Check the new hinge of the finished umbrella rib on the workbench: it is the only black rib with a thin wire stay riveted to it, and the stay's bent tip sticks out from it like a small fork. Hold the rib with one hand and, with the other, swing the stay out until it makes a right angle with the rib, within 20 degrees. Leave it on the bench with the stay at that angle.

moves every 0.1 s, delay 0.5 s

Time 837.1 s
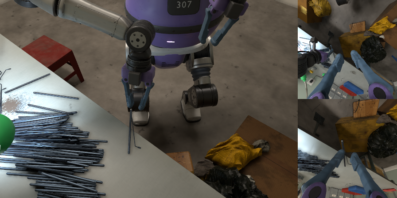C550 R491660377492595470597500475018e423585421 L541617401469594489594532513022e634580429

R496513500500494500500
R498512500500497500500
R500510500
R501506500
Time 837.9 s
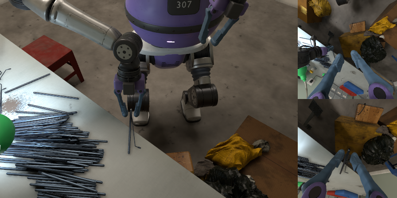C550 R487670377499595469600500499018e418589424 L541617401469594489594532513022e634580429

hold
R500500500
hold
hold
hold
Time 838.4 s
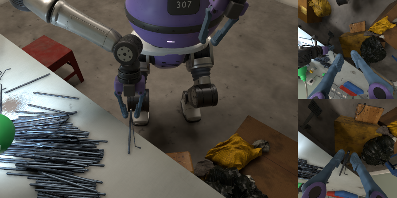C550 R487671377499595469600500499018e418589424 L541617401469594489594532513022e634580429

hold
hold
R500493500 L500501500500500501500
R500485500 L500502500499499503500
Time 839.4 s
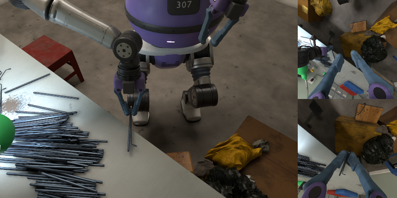C550 R487665377499595469600500499005e417587425 L541618401465593487592537513022e636582430

R513496503500518500500e520498489 L498508502497497511500
R513496503500518500500 L498508501497497511500
R513496503500518500500 L499508501496498510500
R513496503500518500500 L499508502496498510500
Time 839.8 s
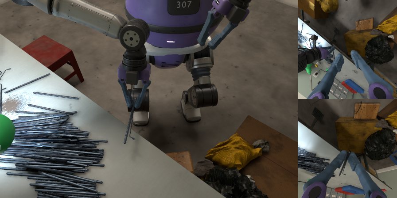C550 R491658378493595470598500478005e422585422 L540621401454587483586549514022e641588434

R513495503500518500500 L498508502497498511500
R513495502500518500500 L499507501497497511500
R513496503500518500500 L499507501497497511500
R514496503500518500500 L498508502497498511500
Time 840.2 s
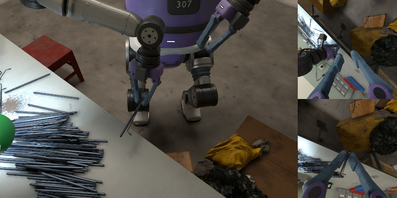C550 R496656379486595472589500455005e428584418 L540624402443579478578561515022e646593438

R514495503500518500500 L499508502496498510500
R513495503500518500500 L499508501496498510500
R513496503500518500500 L499508502497498511500
R513496503500518500500 L499508502497497511500
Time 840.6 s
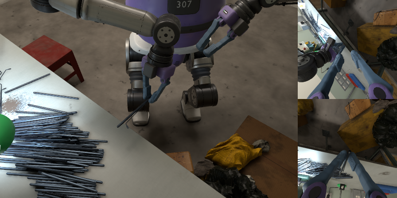C550 R502654380479595478573500432005e437585414 L539627403432567471566574514022e651600444

R514496504500518500500 L499507502497497511500
R515495504500518500500 L498507502497498511500
R518492504501521500500 L495510504497499510500
R521490504502523500500 L491512505498499510500
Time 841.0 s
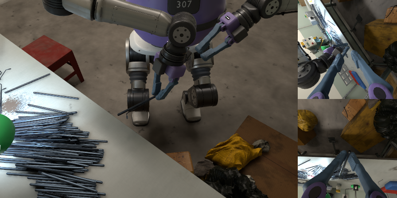C550 R509652382473595485548500412005e448586411 L538632404422552465551585512022e656609453

R517493503501521501500 L495509501497498510500
R514496503499519500500 L499508501497498510500
R513495503499518500500 L499508502497498510500
R513496503500518500500 L500507501497498511500
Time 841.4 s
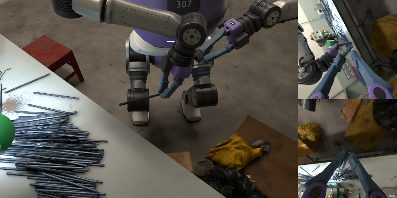C550 R514651383471595492524499403005e454587410 L539634404416536459535593509022e658616461

R513496503500518500500e516491499 L500507501497498510500
R514496503500518500500e515486500 L500506502497498509500
R514494503500518499500e513494500 L500505501497498508500
R514495503500518499500 L500504501498498507500
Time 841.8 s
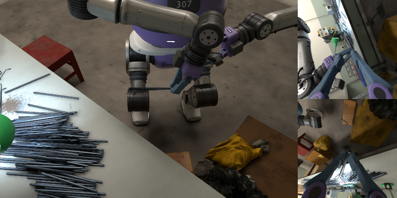C550 R520648385469595501496500400005e461587410 L538638405413522456522597506022e657623466

R513496503500517500500 L500504501499498505500
R513496503500517500500 L500502501499499503500
R512497503500515500500
R509497502500512500500
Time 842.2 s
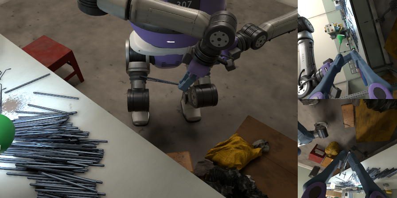C550 R527646386470595510469500405005e468584409 L538641406412507452507600502022e655631472

R507497501500508500500
R505498501500506500500
hold
hold
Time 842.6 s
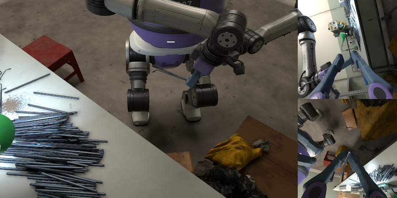C550 R532644387474595517444500417005e473585410 L538642406413500451500600500022e653635476

L494500496
L488500493
L482500489
L478500487
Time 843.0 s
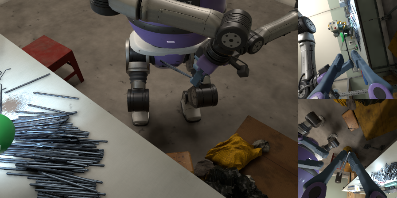C550 R535643388476595520435500424005e475585410 L538642406413500451500600500022e653635476

L477500487
L480499488
L485500491
L490500494
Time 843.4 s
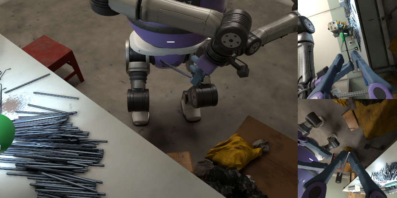C550 R535643388477595520435500424005e475585410 L533642403413500451500600500022e649638473

L495500497
L498500499
hold
hold
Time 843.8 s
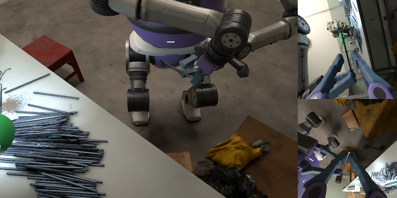C550 R535643388477595520435500424005e475585410 L524642398413500451500600500022e642642468

L500500500500500500478
hold
hold
hold
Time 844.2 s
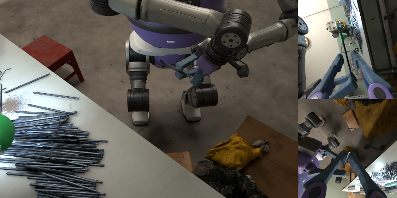C550 R535643388477595520435500424005e475585410 L522642397413500451500600500022e639643467

hold
hold
R500500500500500500511
hold
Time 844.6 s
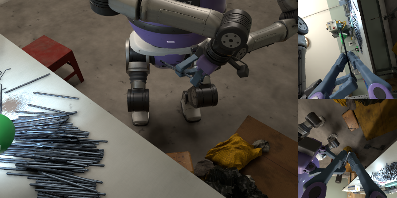C550 R535643388477595520435500424005e475585410 L522642397413500451500600500003e639643467

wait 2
R500498500500502500500
R500493500499504500500
R500487500498508500500
R500482500498512500500
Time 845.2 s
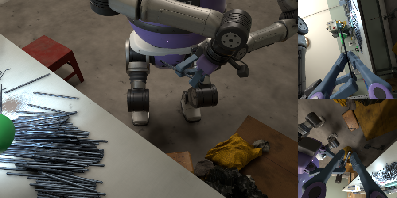C550 R535643388477595520435500424017e475585410 L522642397413500451500600500003e639643467

R498483501498514501500e494483500
R494488502497516501500e488481500
R491493503497518500500
R489496503497518500500
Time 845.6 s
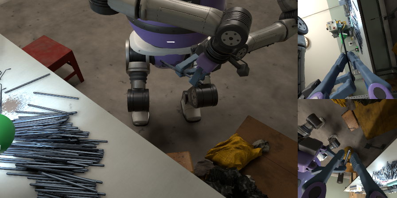C550 R535641388478595520431499427017e475584410 L522642397413500451500600500003e639643467

R488497503497518501500 L500500500
R489498503497518501500
R489498503497517500500
R489497503497517500500
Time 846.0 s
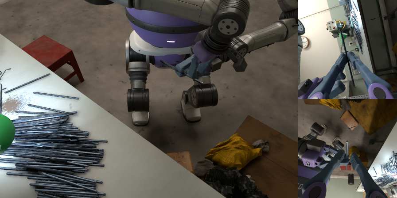C550 R533635389483596521415496448017e469577410 L522642397413500451500600500003e639643467

R489497503497518501500
R489498504497518501500
R488498503497517500500
R488498503497517500500
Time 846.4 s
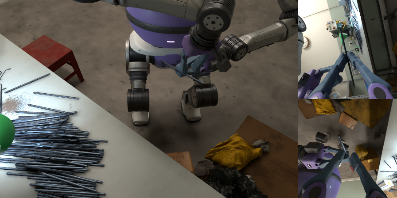C550 R528634390487597520405493470017e463576410 L522642397413500451500600500003e639643467

R490498504497518501500
R490499504497518501500
R490500504497517501500
R491501505497517500500
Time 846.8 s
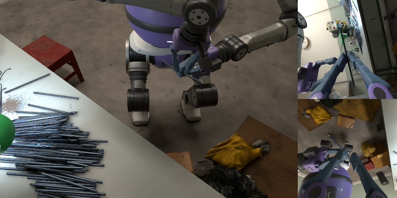C550 R523632392492598518400492501017e452574411 L522642397413500451500600500003e639643467

R492501506497518500500
R492502506497518501500
R492503506497517501500e486503504
R492502506497517500500e487504504
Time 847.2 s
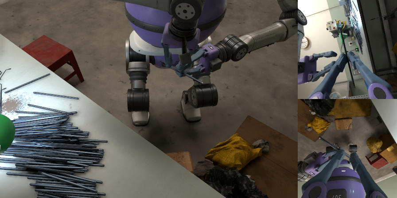C550 R519632393495599515404492525017e447573412 L522642397413500451500600500003e639643467

R492502506497518500540
R492503506497518501540
R492503506497517501540
R492502506497517501540
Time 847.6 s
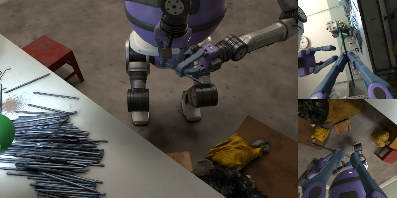C550 R514633396498599510416493554017e439573414 L522642397413500451500600500003e639643467

R492502506497517501540
R493502506497516500540
R495502504497513500533
R496502503499509500500
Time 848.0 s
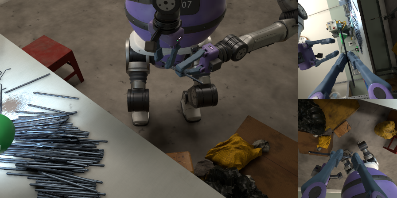C550 R511634399500600506431495572036e435573416 L522642397413500451500600500003e639643467

R497501502500505500500
hold
R500500500500501501500
hold
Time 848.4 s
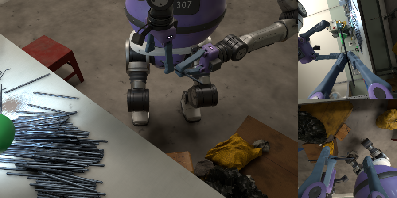C550 R508635401500600501453500588100e430572418 L522642397413500451500600500003e639643467

hold
hold
R500500500500499500460
R500500500500500500460
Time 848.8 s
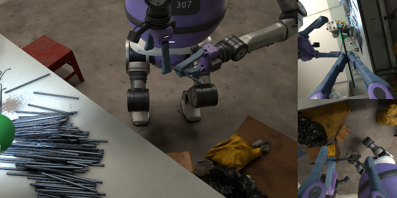C550 R507635402500600500458500591100e429572418 L522642397413500451500600500003e639643467

R500500500500500500460
hold
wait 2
R500500500500500500460
R500500500500500500460
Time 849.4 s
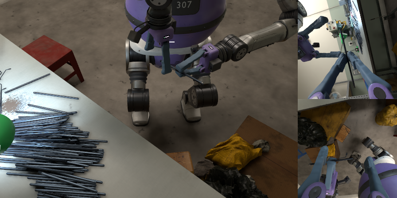C550 R507635402500600500458499591100e429572418 L522642397413500451500600500003e639643467

R500500500500500500460
R500500500500500500471
hold
hold
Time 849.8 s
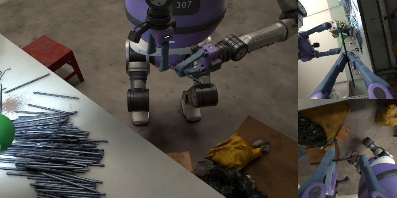C550 R507635402500600500458499591060e429572418 L522642397413500451500600500003e639643467

R501503500500501500500
R501509501500502500500
R501513501500502500500
R501514500
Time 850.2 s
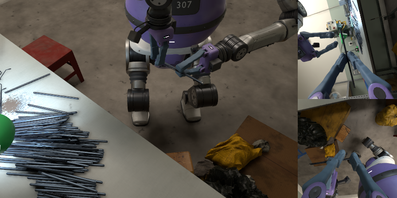C550 R507635402500600500458499591014e429572418 L522642397413500451500600500003e639643467

R501513500499501500500
R500510500
R500507500
R500504500
hold
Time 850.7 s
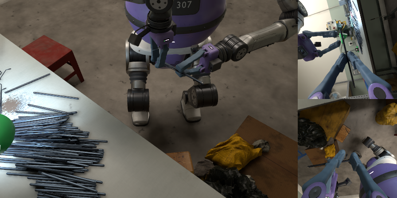C550 R507638402500600501460499592014e430574418 L522642397413500451500600500003e639643467

hold
R500500500500500499486
hold
hold
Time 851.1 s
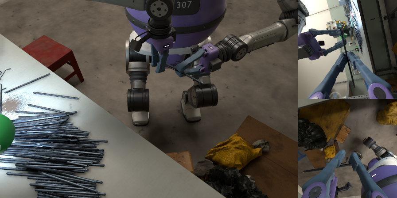C550 R508643402499600500461500592014e430576417 L522642397413500451500600500003e639643467

hold
hold
hold
R499500498500499500500
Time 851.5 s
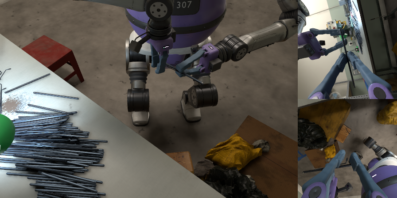C550 R508643402500600500461500592014e430576418 L522642397413500451500600500003e639643467

R498500496500496500500
R496500492500493500500
R494500487500490500500
R493500483500487500500
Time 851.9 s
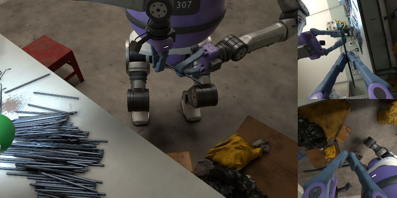C550 R508643402500600500460500592003e430577418 L522642397413500451500600500003e639643466

R493500481500484500500
R494500479500483500500
R496500478500483500500
R497500478499483500500
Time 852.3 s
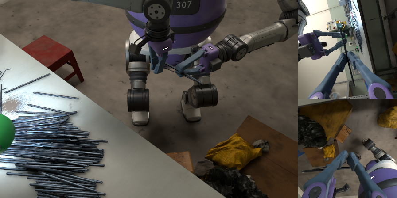C550 R506644399500600500453500588003e429577418 L522642397413500451500600500003e639643466

R498499478499482500500
R500500478499482500500
R501500478500483501500
R503500478500483501500
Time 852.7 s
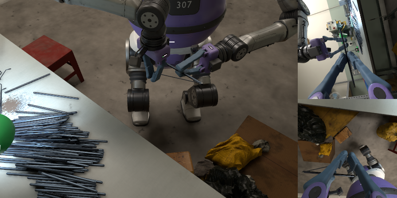C550 R503644390500600501430500571003e429578418 L522642397413500451500600500003e639643466

R505500479499483500500e513497495
R506500479499483499500e513500495
R507500479500483499500e516502494
R509501480500483500500
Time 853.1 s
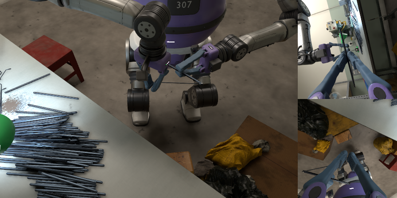C550 R503644381500600500415500552003e431578417 L522642397413500451500600500003e639643466

R511500480499482500500
R512500481499482500500
R512500482499483500500
R514500483499483500500
